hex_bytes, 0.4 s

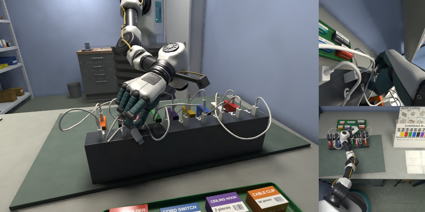R -68 208 367, -46 85 -24, -27 -39 -88, 7, tips 18 31 106, 18 63 108, 6 43 74, -10 40 66, -21 39 60. Base. Camera 347, -1 39 92, 100 2 0

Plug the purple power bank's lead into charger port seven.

7F781F824800800800EBA800800800800800800800800800800800800800800800800800800
